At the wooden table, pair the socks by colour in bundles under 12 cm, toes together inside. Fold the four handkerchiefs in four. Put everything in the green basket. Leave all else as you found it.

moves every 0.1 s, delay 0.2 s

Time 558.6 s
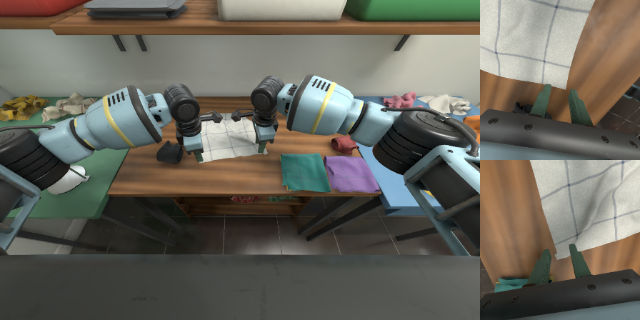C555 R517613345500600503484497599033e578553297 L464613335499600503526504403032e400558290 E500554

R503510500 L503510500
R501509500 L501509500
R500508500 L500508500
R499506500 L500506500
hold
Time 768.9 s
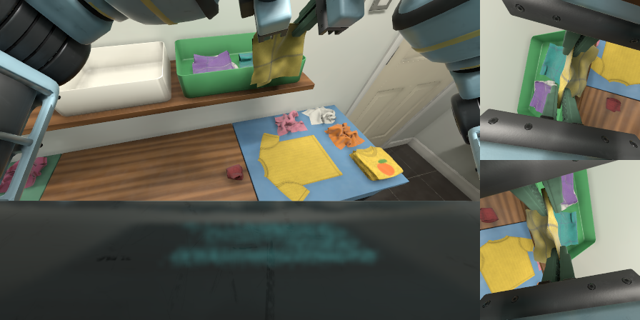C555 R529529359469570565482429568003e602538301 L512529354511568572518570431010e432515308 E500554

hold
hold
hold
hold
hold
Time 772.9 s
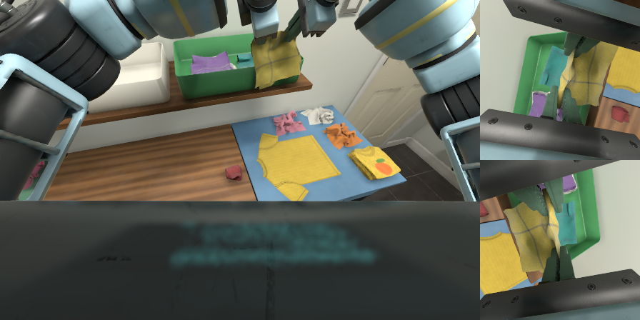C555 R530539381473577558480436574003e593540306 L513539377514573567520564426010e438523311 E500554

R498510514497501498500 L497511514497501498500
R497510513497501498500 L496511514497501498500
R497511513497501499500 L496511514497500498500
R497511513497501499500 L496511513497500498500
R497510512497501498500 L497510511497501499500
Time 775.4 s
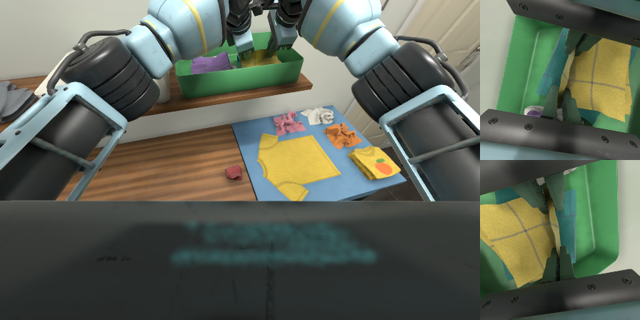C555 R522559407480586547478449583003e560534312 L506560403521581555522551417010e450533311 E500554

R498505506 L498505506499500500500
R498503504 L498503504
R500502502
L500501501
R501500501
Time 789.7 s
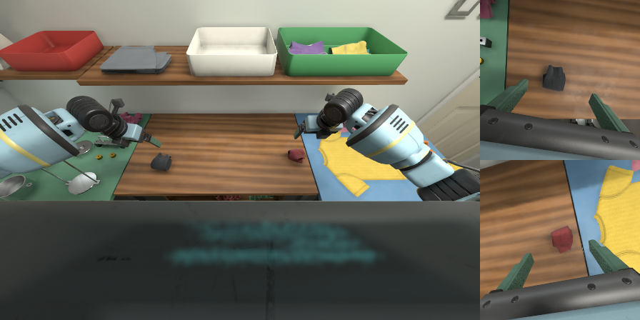C555 R568620362500593537600500500104e614581281 L406620353507593537599500483110e363562267 E500554

R501534504499500500500 L494534501
R501531504499500500500e493507501 L496530501
R500523504499500500500 L498523501
R500515503 L499516501499500500500
R500508501 L500508500
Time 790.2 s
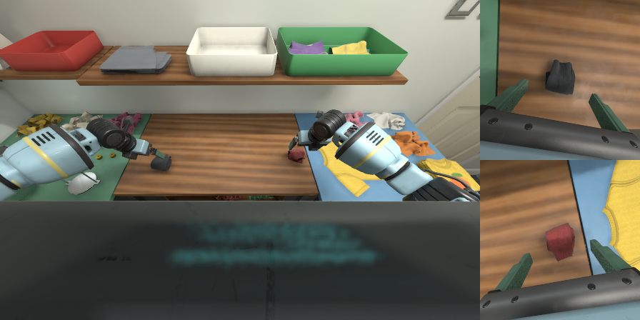C555 R568638364500594535600500500103e610586281 L403638353506594534599500483110e366568268 E500554

R500503500 L500502500
hold
hold
R500503501 L500503501
R500506502 L501506502500499500500
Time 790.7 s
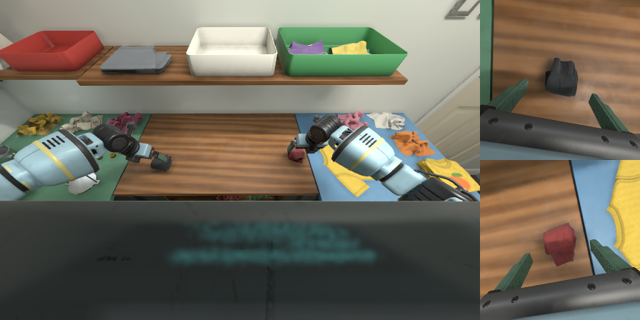C555 R568641365500594534600500500103e609587281 L403641354506594533599500483110e366569268 E500554

R500510504 L501510503
R500512505 L501513504501498500500
R500514506 L502515505
R500515506 L502515505500499500500
R501516506 L502515505
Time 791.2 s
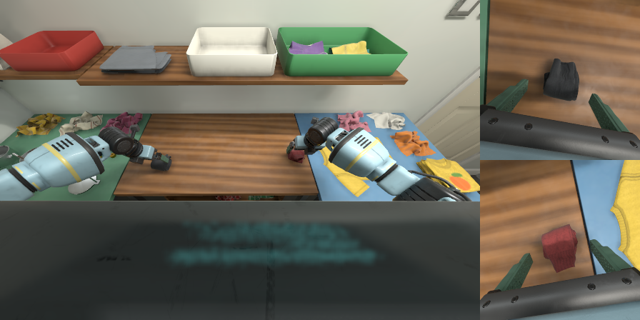C555 R568647367500594534600500500103e606589282 L403647356505594534599500485110e369572270 E500554

R500516506500500500497 L501516505
R500516506 L501516505
R500515506 L501516505500500500496
R500514505 L501515504
R500512504 L501512504
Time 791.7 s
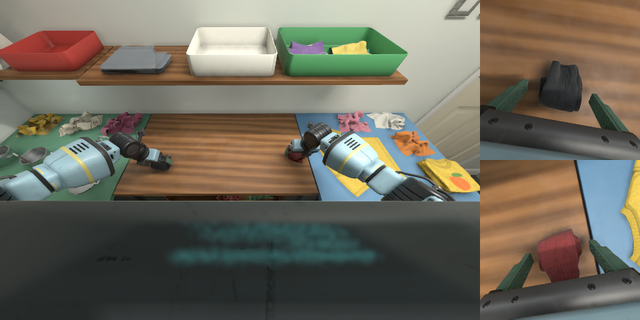C555 R568656371500594534600500500100e601591283 L404656358505594534599500486105e373577273 E500554

R500509503 L500508504
R500506502 L500506502
hold
R500501501 L500501500
hold
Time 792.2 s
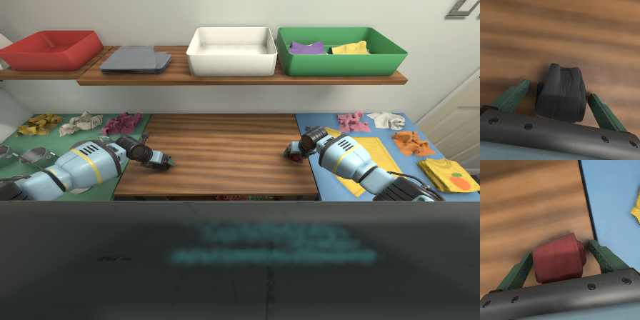C555 R568660372500594534600500500100e598592284 L405660360505594534599500486106e375579274 E500554

hold
R500499500500500500497 L500500500500500500497
hold
R500500500 L500500500500500500497
R500500500500500500497
L500500500500500500497
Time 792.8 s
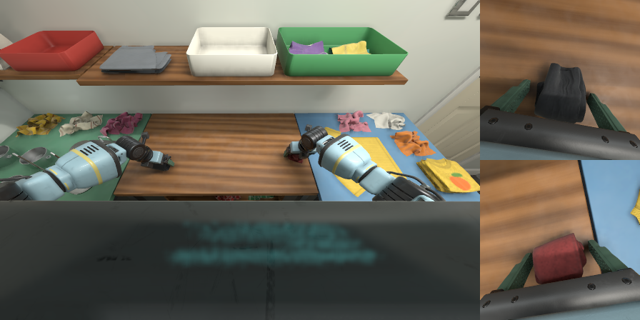C555 R568660372500594534600500500097e598592284 L404660360505594534599500486100e375579274 E500554

R500500500500500500497
L500500500500500500497
R500500500500500500497
L500500500500500500497
hold
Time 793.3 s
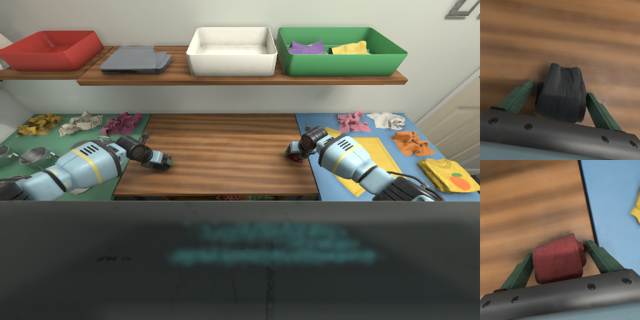C555 R568660372500594534600500500088e598592284 L404660360505594534599500486094e375579274 E500554

R500500500500500500497 L500500500500500500497
hold
R500500500500500500497 L500500500500500500497
hold
R500500500500500500497 L500500500500500500497
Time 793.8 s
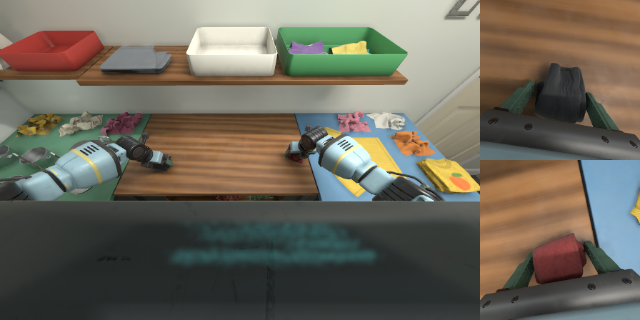C555 R568660372500594534600500500082e598592284 L404660360505594534599500486085e375579274 E500554

hold
R500500500500500500497 L500500500500500500497
hold
R500500500500500500497 L500500500500500500497
hold
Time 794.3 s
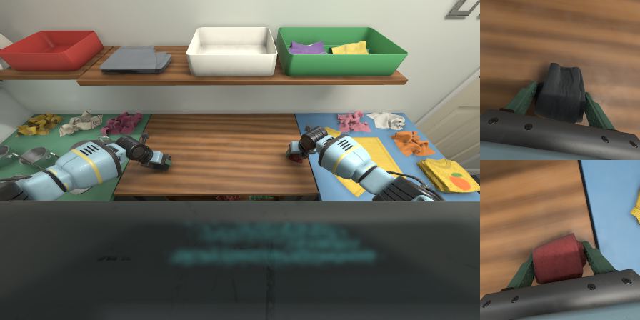C555 R568660372500594534600500500076e598592284 L404660360505594534599500486079e375579274 E500554

R500500500500500500497 L500500500500500500497
hold
R500500500500500500497 L500500500500500500497
hold
R500500500500500500497
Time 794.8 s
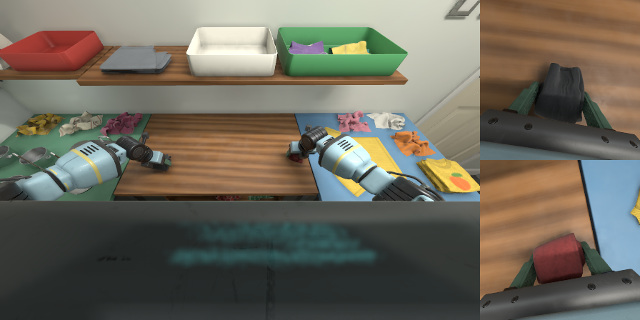C555 R568660372500594534600500500067e598592284 L404660360505594534599500486070e375579274 E500554

hold
R500500500500500500497 L500500500500500500497
hold
R500500500500500500497 L500500500500500500497
hold
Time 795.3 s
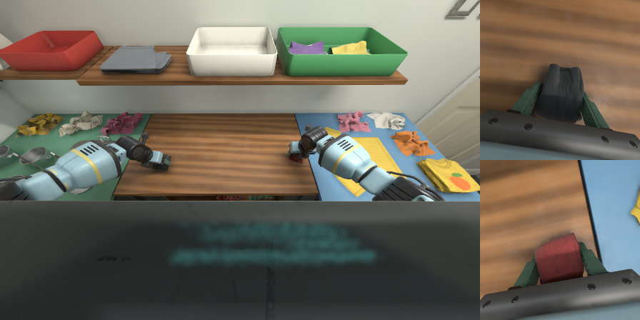C555 R568660372500594534600500500062e598592284 L404660360505594534599500486067e375579274 E500554

L500500500500500500497
hold
L500500500500500500497
hold
R500500500500500500497 L500500500500500500497
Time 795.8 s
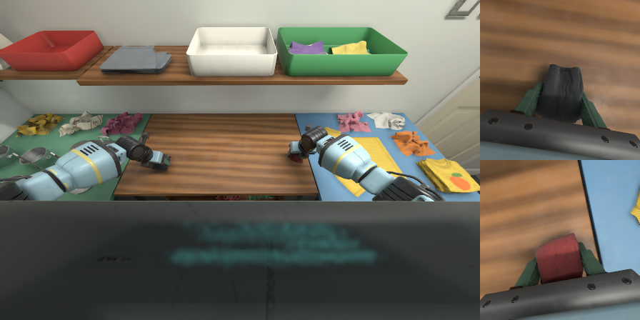C555 R568660372500594534600500500059e598592284 L404660360505594534599500486058e375579274 E500554

R500500500500500500496
hold
R500500500500500500503
hold
hold
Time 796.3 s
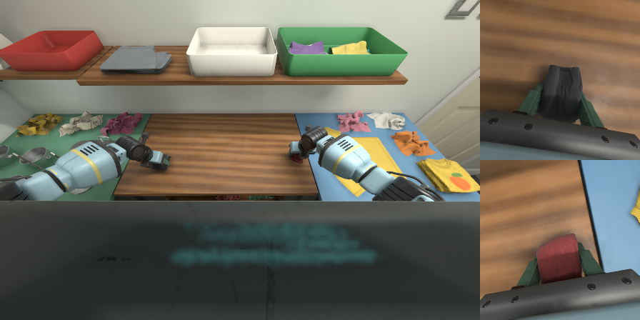C555 R568660372500594534600500500055e598592284 L404660360505594534599500486056e375579274 E500554

L500500500500499500503
hold
hold
L500501500500501500497
hold
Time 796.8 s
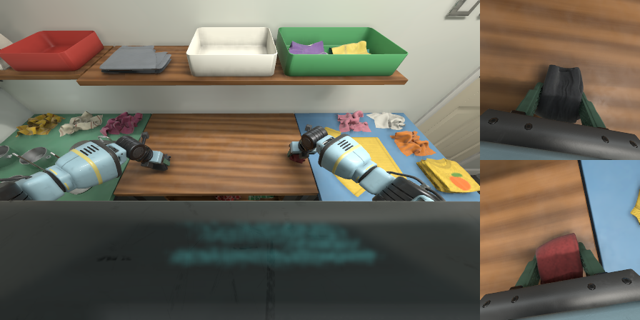C555 R568660372500594534600500500058e598592284 L404660360505594534599500487059e375579274 E500554

L500500500
hold
hold
R500500500500500500497 L500500500500500500497
hold
R500500500500500500497 L500500500500500500497
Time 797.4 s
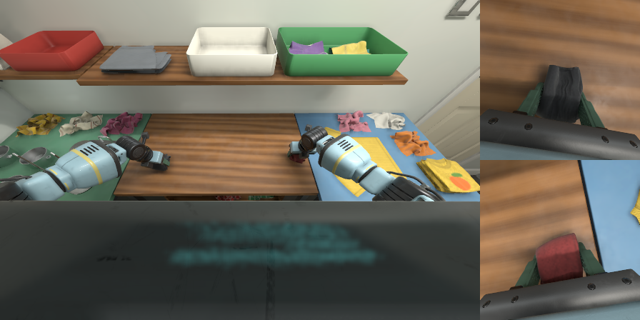C555 R568660372500594534600500500056e598592284 L404660360505594534599500486053e375579274 E500554

hold
R500500500500500500497 L500500500500500500497
hold
R500500500500500500497 L500500500500500500497
hold
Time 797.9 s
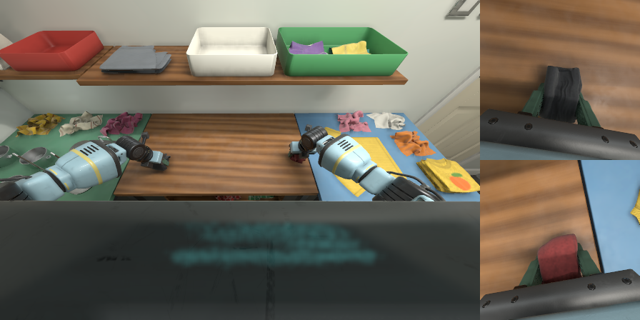C555 R568660372500594534600500500050e598592284 L404660360505594534599500486048e375579274 E500554

R500500500500500500497 L500500500500500500497
hold
R500500500500500500497 L500501500500500500497
hold
R500500500500500500497 L500500500500500500497
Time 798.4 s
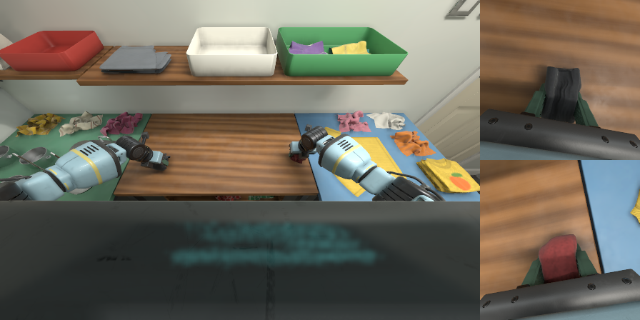C555 R568660372500594534600500500042e598592284 L404660360505594534599500486040e375579274 E500554

hold
R500500500500500500497 L500500500500500500497
Le500497502
R500500500500500500497
hold
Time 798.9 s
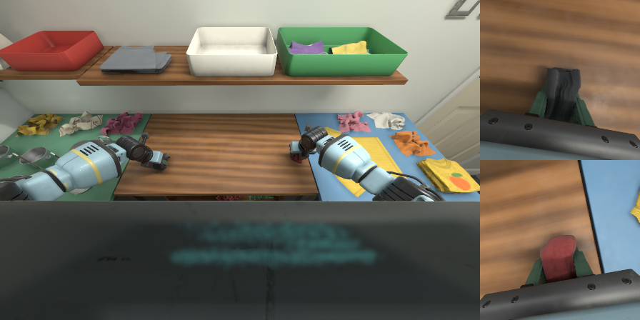C555 R568660372500594534600500500037e598592285 L404660360505594534599500486036e375579275 E500554

hold
hold
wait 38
R500498500500500500497 L501498500500499500497
R500495500 L501495500
R500492500500500499497 L501492500500500501497
